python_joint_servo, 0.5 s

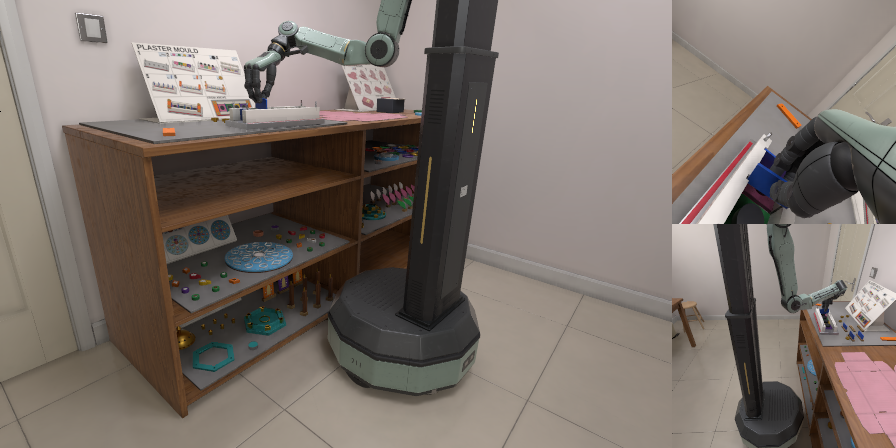R joints -23 6 100 41 -85 -63, 443 318 983, 0 14 -99, 1 99 14, 0, tips 20 46 148, 31 66 150, 8 64 150, -13 52 67. Torso joints 826. Base. Camera -679 1173 1045, 62 -70 -35, -74 -67 2
arm.servo_j([-0.403, 0.097, 1.737, 0.716, -1.485, -1.093])
arm.gripper.move(0.000)
arm.move_thumb(0.020, 0.046, 0.148)
arm.move_index(0.031, 0.066, 0.150)
arm.move_middle(0.008, 0.064, 0.150)
arm.move_ring(-0.013, 0.052, 0.067)
torso.move(0.826)
base.move(0.000, 0.000, 0.000)

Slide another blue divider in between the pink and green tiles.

arm.servo_j([-0.402, 0.080, 1.746, 0.700, -1.449, -1.063])
arm.move_thumb(0.018, 0.054, 0.145)
arm.move_index(0.029, 0.061, 0.148)
arm.move_middle(0.008, 0.060, 0.147)
